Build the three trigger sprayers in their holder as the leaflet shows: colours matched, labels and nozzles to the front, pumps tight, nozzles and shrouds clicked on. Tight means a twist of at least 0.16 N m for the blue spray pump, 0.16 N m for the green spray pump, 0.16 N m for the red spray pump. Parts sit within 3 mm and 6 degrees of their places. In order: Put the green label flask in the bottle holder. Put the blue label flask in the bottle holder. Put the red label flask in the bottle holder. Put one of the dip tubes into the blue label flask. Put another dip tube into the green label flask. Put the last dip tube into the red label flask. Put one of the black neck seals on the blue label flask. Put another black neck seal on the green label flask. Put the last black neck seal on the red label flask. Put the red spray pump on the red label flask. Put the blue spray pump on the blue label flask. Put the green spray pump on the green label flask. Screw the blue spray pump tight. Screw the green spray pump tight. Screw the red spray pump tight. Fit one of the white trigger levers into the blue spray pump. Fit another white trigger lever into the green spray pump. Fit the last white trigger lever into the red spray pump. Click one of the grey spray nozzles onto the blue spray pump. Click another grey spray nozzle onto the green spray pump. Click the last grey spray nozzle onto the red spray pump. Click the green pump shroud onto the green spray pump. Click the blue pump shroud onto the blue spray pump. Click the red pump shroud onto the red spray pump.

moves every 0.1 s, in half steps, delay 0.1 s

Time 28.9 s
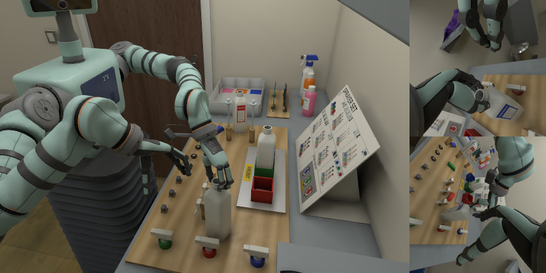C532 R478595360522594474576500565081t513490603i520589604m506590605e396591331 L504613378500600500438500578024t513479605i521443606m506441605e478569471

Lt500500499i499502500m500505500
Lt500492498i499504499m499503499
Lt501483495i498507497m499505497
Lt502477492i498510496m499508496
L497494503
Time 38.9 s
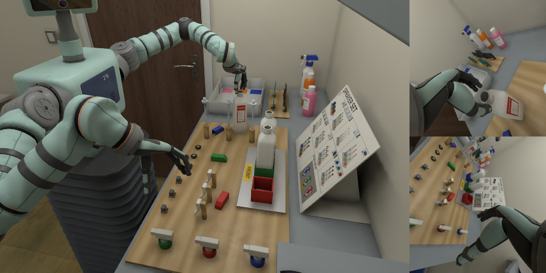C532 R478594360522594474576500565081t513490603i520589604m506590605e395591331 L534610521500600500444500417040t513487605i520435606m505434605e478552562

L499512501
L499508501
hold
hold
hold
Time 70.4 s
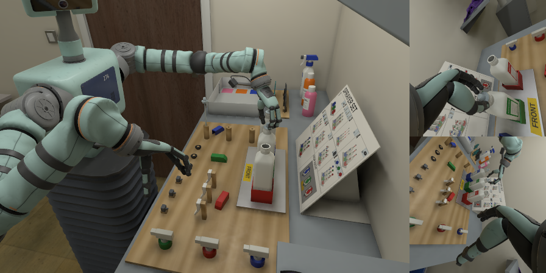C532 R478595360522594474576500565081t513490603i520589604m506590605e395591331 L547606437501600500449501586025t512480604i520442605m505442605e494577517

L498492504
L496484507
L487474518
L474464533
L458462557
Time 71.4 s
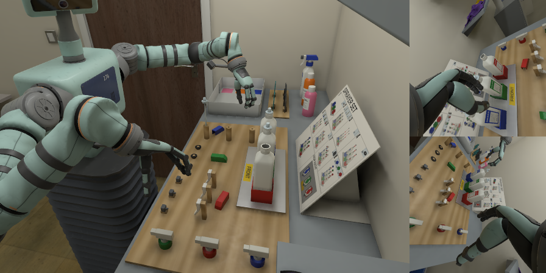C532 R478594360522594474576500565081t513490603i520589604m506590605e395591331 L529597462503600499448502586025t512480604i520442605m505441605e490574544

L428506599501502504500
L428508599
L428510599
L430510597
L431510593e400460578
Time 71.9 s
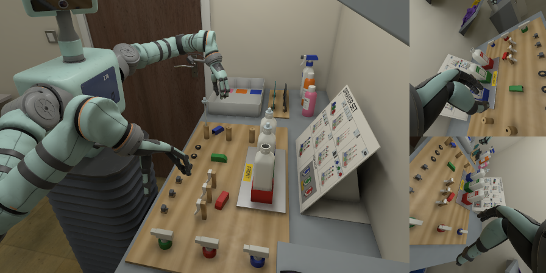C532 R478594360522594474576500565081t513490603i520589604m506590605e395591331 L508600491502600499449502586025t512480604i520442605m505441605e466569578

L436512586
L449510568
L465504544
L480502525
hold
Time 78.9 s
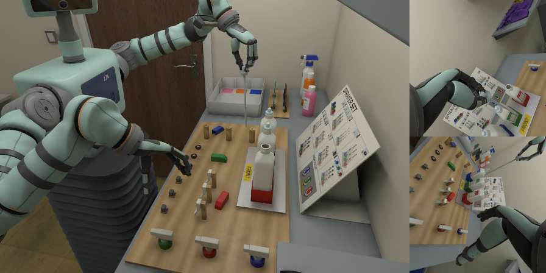C532 R478595360522594474576501565081t513490603i520589604m506590605e395591331 L530557430506600494418509556002t512470604i520451606m505459604e491545512

L535498420496486496500
L528502446496488496500
L518502469496492496500
L509500489
hold
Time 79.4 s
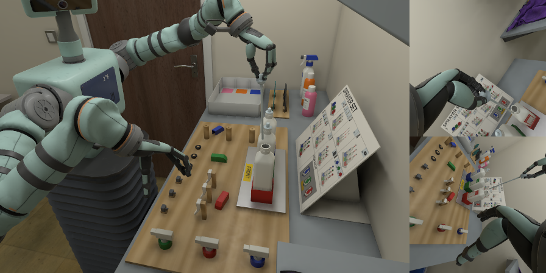C532 R478595360522594474576500565081t513490603i520589604m506590605e395591331 L536557415509599493413511548002t512470604i520451606m505459604e487544495

hold
Lt503493498i499508497
hold
hold
hold
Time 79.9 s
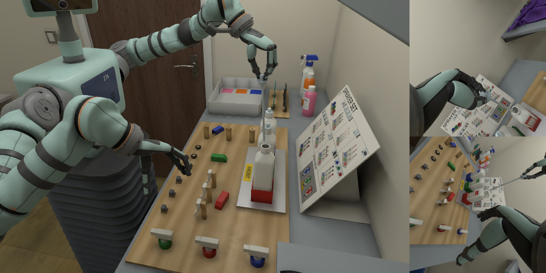C532 R478595360522594474576500565081t513490603i520589604m506590605e395591331 L536558415509599492413512548002t512470604i520452606m505459604e487544495

L498498504
hold
hold
hold
hold
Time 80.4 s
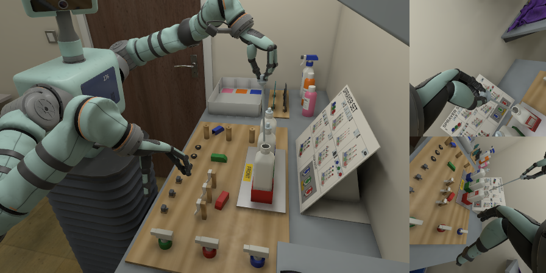C532 R478595360522594474576500565081t513490603i520589604m506590605e395591331 L536558415509599492413512548002t512470604i520452606m505459604e487544495

hold
L497496506
hold
hold
hold
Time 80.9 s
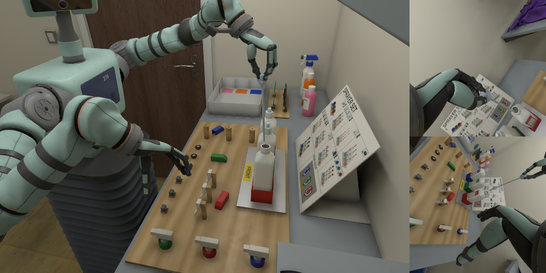C532 R478595360522594474576500565081t513490603i520589604m506590605e395591331 L536558415509599492413512548002t512470604i520452606m505459604e487544495

L498500504497500500500
L497502506496500498500
L498508507493500498500
L500518506493500498500
L501534504497500500500t504492498
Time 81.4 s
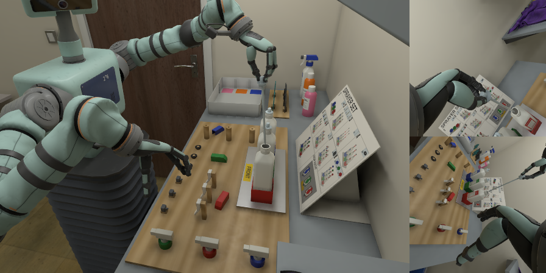C532 R478595360522594474576500565081t513490603i520589604m506590605e395591331 L536561416510599488413515548002t512470604i520452606m505459604e489547499

L504550502500500503500
L507568496501500504500
L507582493503500506500
L507590493506500506500
L509594495506500506500
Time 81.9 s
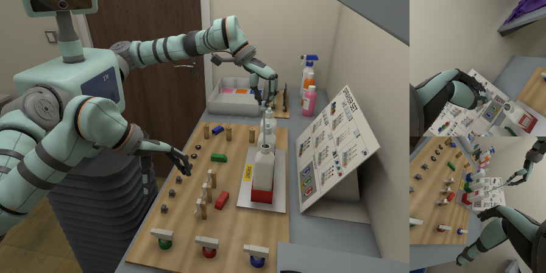C532 R478595360522594474576500565081t513490603i520589604m506590605e395591331 L538578414507599490413511548002t513470604i521452606m505459604e491555499

L509590495506500506500
L509580495506500506500
L506556497504500504500
L501534499
L499514501
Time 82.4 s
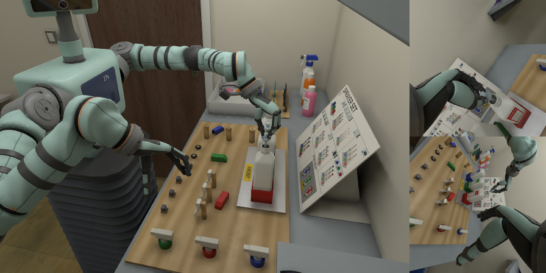C532 R478595360522594474576500565081t513490603i520589604m506590605e395591331 L541600412501600495412504548002t513470604i521452606m505459604e491566495

L498502504500500500500
hold
hold
hold
hold
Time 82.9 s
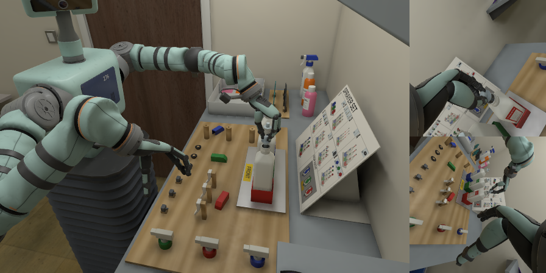C532 R478595360522594474576500565081t513490603i520589604m506590605e395591331 L541601412501600495413504548002t513470604i521452606m505459604e491568494

L497496503
hold
hold
L497498503
L497502503
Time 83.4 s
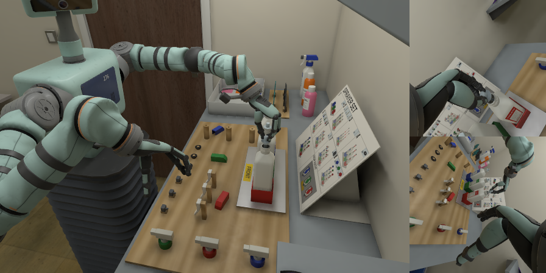C532 R478595360522594474576500565081t513490603i520589604m506590605e395591331 L541601412501600495413504548002t513470604i521452606m505459604e491568494

L499506501
L499508501501500499500
L497510503
L497510503
L498508504
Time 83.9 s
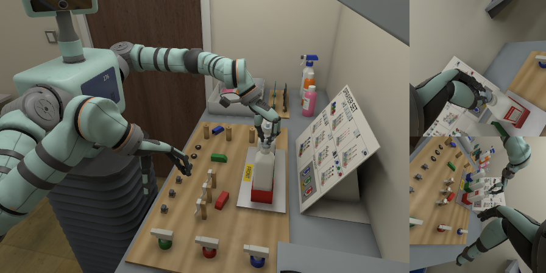C532 R478595360522594474576500565081t513490603i520589604m506590605e395591331 L541604412502600496413504548002t513470604i521452606m505459604e491569494

L498504504
hold
hold
hold
Lt501496499i499504499
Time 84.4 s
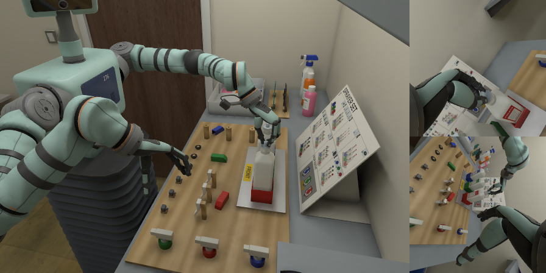C532 R478595360522594474576500565081t513490603i520589604m506590605e395591331 L541605412502600496413504548002t513470604i521452606m505459604e491570494

Lt499500500i500501500
Lt500501500i500499500m500499500
Lt500502500i500499500m500498500
Lt501502500i500498500m500497500
Lt501503500i500497500m500496501
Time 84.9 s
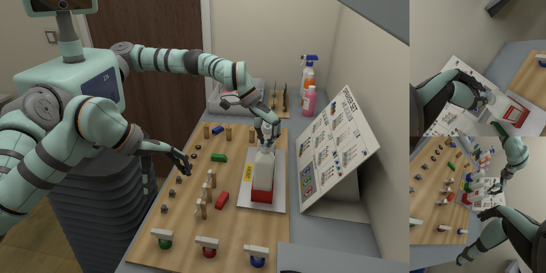C532 R478595360522594474576500565081t513490603i520589604m506590605e395591331 L541605412502600496413504548005t513472605i521450606m505458604e491570494

Lt500508500i499493499m500488501
Lt500512500i499488499m500483501
Lm500484501
Li500493500
Lm500495500
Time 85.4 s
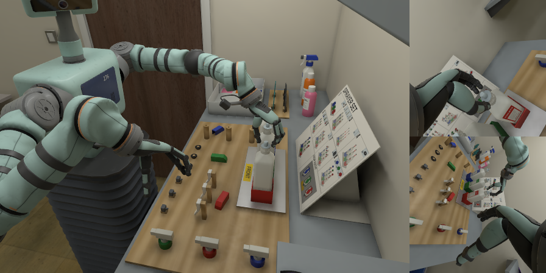C532 R478595360522594474576500565081t513490603i520589604m506590605e395591331 L541605412502600496413504548033t513484605i520437605m505438605e491570494

hold
Lm500499500
hold
L496492504
L491482505
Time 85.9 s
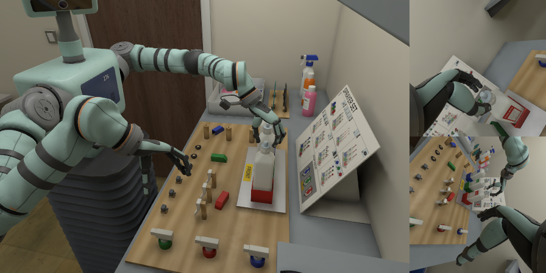C532 R478595360522594474576500565081t513490603i520589604m506590605e395591331 L541605412502600496413504548036t513485605i520437605m505436605e491570494

L478474515
L458470529
L439480544501500501500
L424504559503500503500
L416532569
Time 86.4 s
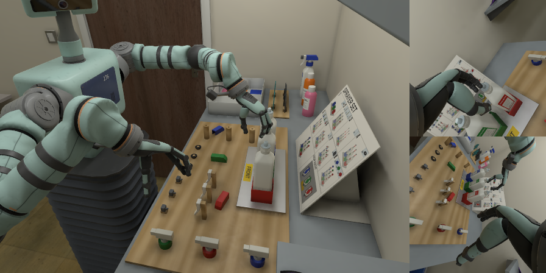C532 R478595360522594474576500565081t513490603i520589604m506590605e395591331 L528601420502600496412504548036t513485605i520436605m505436605e494568507

L418554570503500503500e507518574
L422568569
L425576566504500504500
L425580563
L424582559
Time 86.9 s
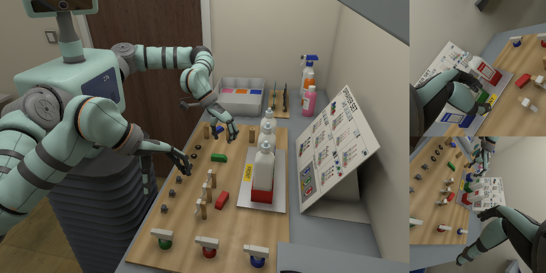C532 R478594360522594474576500565081t513490603i520589604m506590605e395591331 L509618437501600498412502548036t513485605i520436605m505436605e494574523

L422582557503502503500
L419582555
L418576550504500502500
L421568542
L433554531
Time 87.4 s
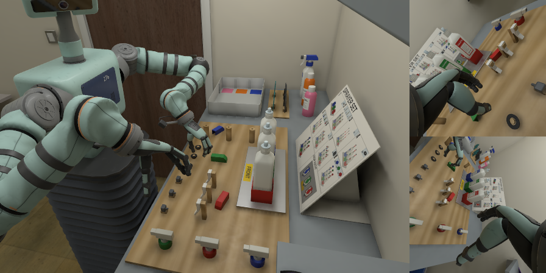C532 R478594360522594474576500565081t513490603i520589604m506590605e395591331 L486642452501600499413501549036t513485605i520436605m505436605e490591534

L453534520
L473516512
L489506505
hold
hold
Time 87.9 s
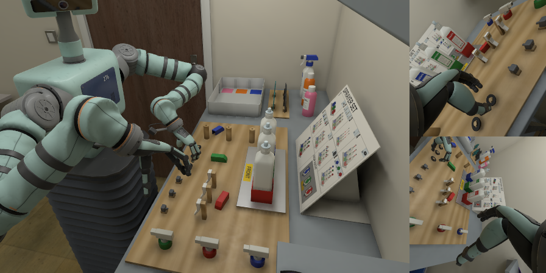C532 R478595360522594474576500565081t513490603i520589604m506590605e396591331 L479647455500600500413500549036t513485605i520436605m505436605e488596535

hold
hold
L497496503
hold
hold
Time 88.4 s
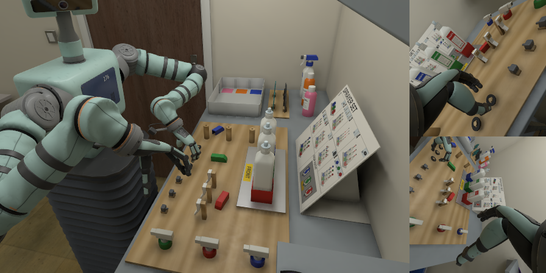C532 R478595360522594474576500565081t513490603i520589604m506590605e396591331 L479647455500600500413500549036t513485605i520436605m505436605e488596535

L500502503
L500508503
L497518503
L497524503
L498524504
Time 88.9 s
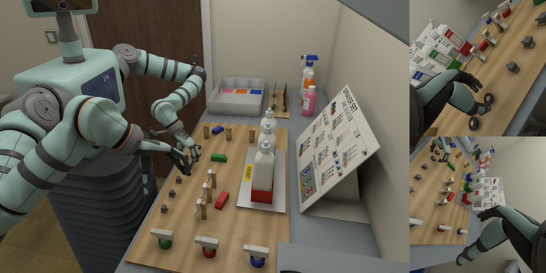C532 R478595360522594474576500565081t513490603i520589604m506590605e396591331 L479651455500600500413500549036t513485605i520436605m505436605e488597535

L498522504
L499518501
L499510501
hold
hold
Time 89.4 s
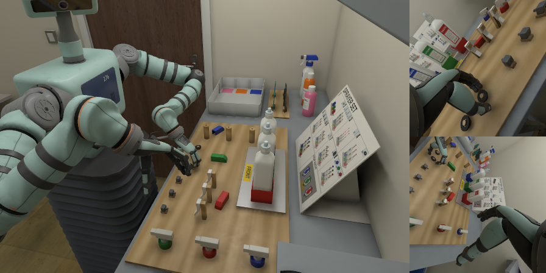C532 R478595360522594474576500565081t513490603i520589604m506590605e396591331 L479656455500600500413500549036t513485605i520436605m505436605e486601536

hold
Lt500494500i500505500m500505500
hold
L499498501i500506500m500505500
Lt500495500i500506500m500505500
